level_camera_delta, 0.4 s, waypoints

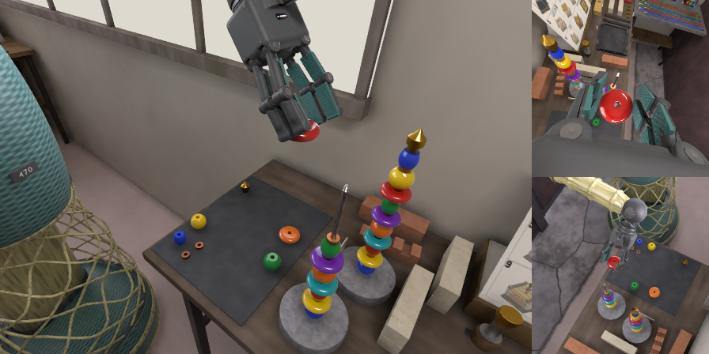R 58 168 345, 45 76 -47, -72 -1 -70, 53. Camera 605, 2 61 79, 100 -3 0

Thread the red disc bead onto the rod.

R562541445500500499495
